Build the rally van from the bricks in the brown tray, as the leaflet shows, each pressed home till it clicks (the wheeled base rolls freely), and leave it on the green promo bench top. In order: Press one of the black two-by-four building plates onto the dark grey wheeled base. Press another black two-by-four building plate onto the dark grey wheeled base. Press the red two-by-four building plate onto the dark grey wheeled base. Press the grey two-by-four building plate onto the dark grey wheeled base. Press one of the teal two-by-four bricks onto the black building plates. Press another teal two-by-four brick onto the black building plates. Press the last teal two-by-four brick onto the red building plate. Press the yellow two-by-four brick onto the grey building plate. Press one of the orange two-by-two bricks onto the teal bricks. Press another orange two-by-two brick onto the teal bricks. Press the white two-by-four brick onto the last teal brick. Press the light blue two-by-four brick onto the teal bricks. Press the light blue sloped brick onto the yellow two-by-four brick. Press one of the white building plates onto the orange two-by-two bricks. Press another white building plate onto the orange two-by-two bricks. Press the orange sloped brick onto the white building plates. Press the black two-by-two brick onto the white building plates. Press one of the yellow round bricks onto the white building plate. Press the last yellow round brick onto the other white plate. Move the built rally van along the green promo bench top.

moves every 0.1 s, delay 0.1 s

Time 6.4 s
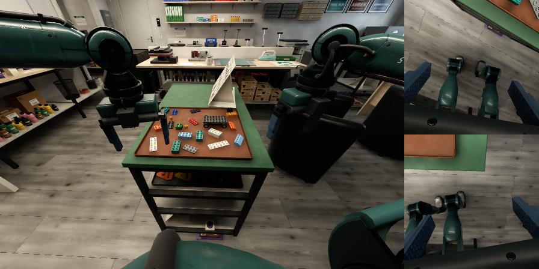C538 R563559330500600501598500522110e621519284 L463562320499600499598501521110e402500276 E487538

hold
L496501496
L488502490
L480503483
L473504477
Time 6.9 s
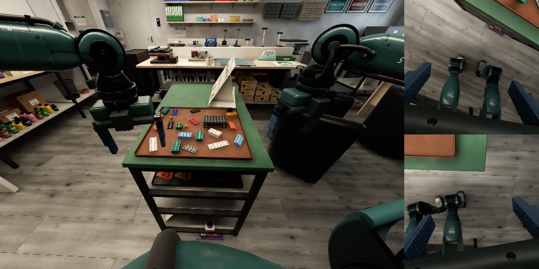C538 R563559330500600501598500522110e621519284 L459563317500600499598501521110e400500274 E487538

L469504474
L468505473500500500500e471506468
L468505472
L469505472
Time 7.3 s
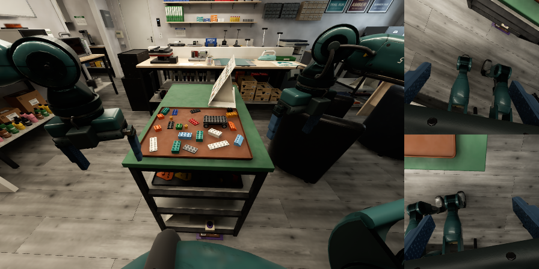C538 R563559330500600501598500522110e621519284 L446565305500600500598500521110e387503262 E487538

L468505473
L468505473
L468505473
L468505472
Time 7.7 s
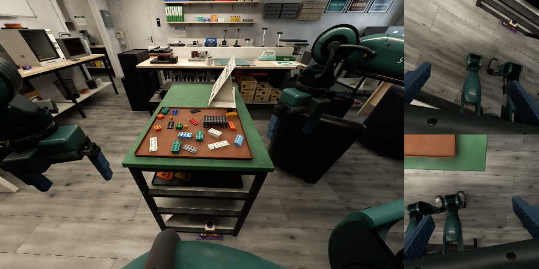C538 R563559330500600501598500522110e621519284 L432567294500600500598500521110e376510247 E487538

L468505472
L468505472
L468505472
L468504473
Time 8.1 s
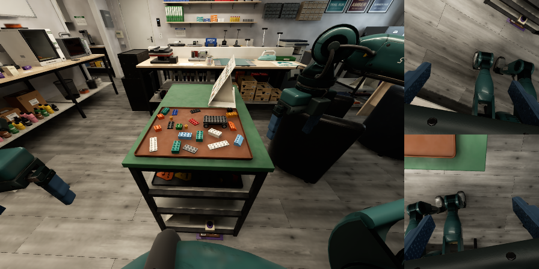C538 R563559330500600501598500522110e621519284 L418569282500600500598500521110e368523229 E487538

L473504477
L479503483
L487502490
L495500496
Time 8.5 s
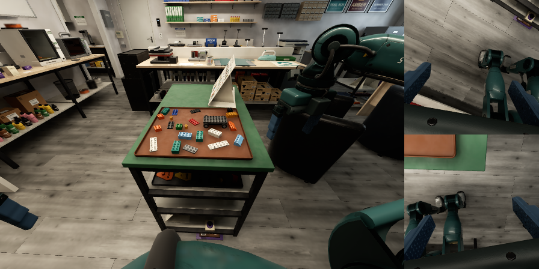C538 R563559330500600501598500522110e621519284 L408570273501600500598499521110e367536214 E487538

hold
hold
hold
B500501500
B502504498
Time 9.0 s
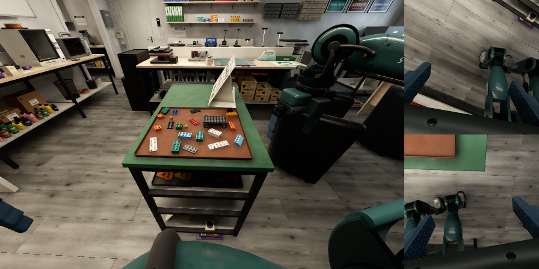C538 R563559330500600501598500522110e621519284 L407570272500600500598500521110e367537212 E487538

B503508496
B505512494
B506516493
B508520491
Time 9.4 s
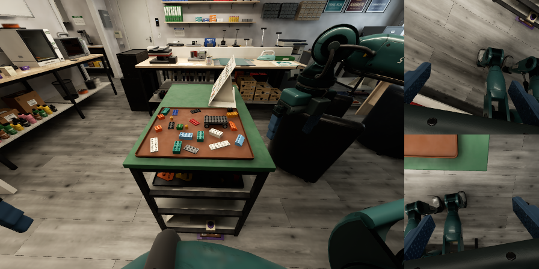C538 R563559330500600501598500522110e621519284 L407570272500600500598500521110e367537212 E487538

B509523489
B510526488
B512528486
B513531485
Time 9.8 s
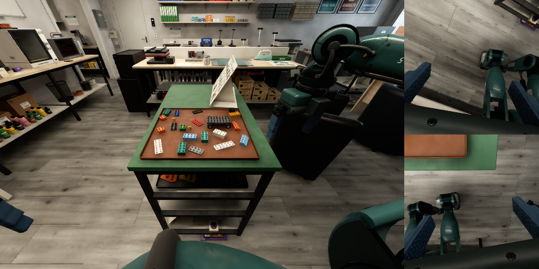C538 R563559330500600501598500522110e621519284 L407570272500600499598500521110e367537212 E487538

B514534484
B514535484
B515536483
B515537482
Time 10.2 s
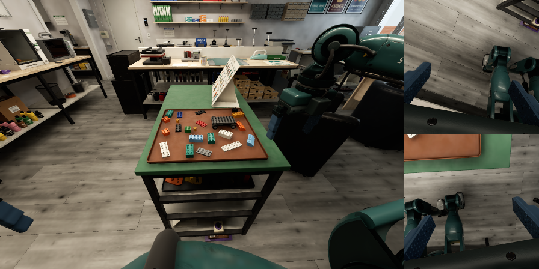C538 R563559330500600501598500522110e621519284 L407570272500600500598500521110e367537213 E487538

B515538481
B515538482
B516538482
B515538482
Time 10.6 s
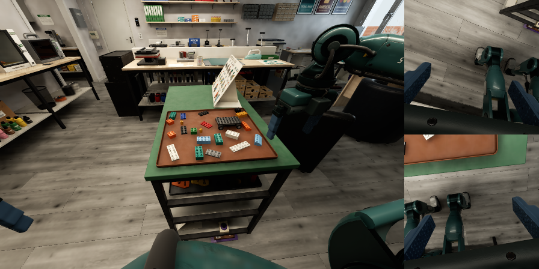C538 R563559330500600501598500522110e621519284 L407570272500600500598500521110e367537213 E487538

B515537483
B514535484
B513533484
B512530485
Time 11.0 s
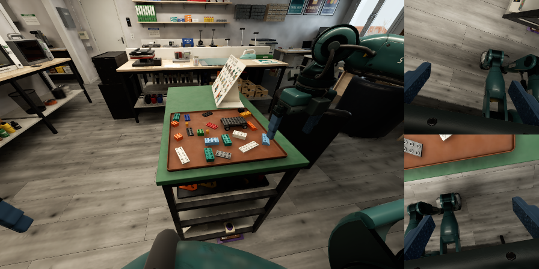C538 R563559330500600501598500522110e621519284 L408570272500600500598500521110e367537213 E487538

B512528487
B510525488
B509522489
B507518491
